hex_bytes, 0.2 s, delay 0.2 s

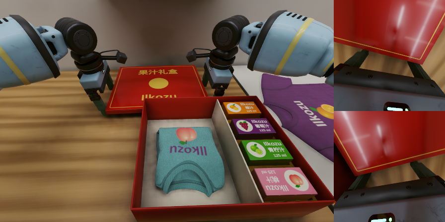R 145 323 432, -7 99 10, -6 -11 99, 110. L -198 322 408, 7 99 12, 7 12 -99, 110. Base. Head -3 43. Camera 350, 0 68 73, 100 0 0

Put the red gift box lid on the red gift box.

80580D7AF8008008000008067F67B680080080000A800800800800800
